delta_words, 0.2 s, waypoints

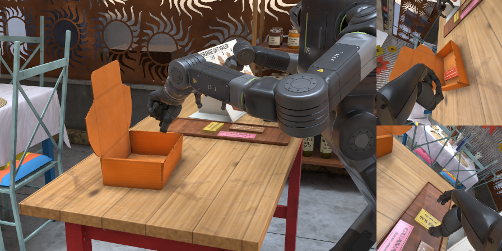R 85 474 1811, -2 100 0, -96 -2 28, 71, tips 15 3 125, 24 89 125, 7 90 126, -10 41 66, -22 39 59. L -70 399 1259, -35 94 3, 16 9 -98, 0, tips 16 -41 106, 20 -50 107, 6 -45 63, -10 -43 56, -22 -42 51. Base. Camera 574, 0 29 96, 100 0 0

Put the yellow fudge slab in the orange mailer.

R right 8 down 19 away 14 cw 7 open 1t500501500i500501500m500500500r500500500l500500500 L right 0 tipaway 0t504483489i503515488m500500500r500500500l500500500 B500500500
